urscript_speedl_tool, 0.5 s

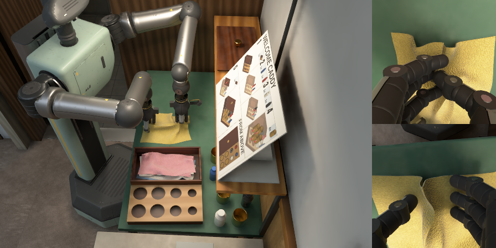R -187 1240 974, 0 100 2, 4 -2 100, 40, tips 0 -30 145, 23 28 147, 0 28 147, -23 28 147. L -24 1209 988, -1 100 3, 1 3 -100, 0, tips 0 8 142, 23 7 142, 0 -7 149, -23 6 143. Base. Camera 2065, 0 78 62, 100 0 0

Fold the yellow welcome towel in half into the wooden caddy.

speedl(in_tool([0.000, 0.000, 0.009, 0.00, 0.00, 0.00]), a=5) # right
rq_move(174) # right
set_thumb([0.000, 0.000, 0.000]) # right
set_index([0.000, 0.000, 0.000]) # right
set_middle([0.000, 0.000, 0.000]) # right
set_ring([0.000, 0.000, 0.000]) # right
speedl(in_tool([0.000, 0.000, 0.000, 0.00, 0.00, 0.00]), a=5) # left
rq_move(255) # left
set_thumb([0.000, 0.000, 0.000]) # left
set_index([0.000, 0.000, 0.000]) # left
set_middle([0.000, 0.000, 0.000]) # left
set_ring([0.000, 0.000, 0.000]) # left
set_base([0.000, 0.000, 0.000])
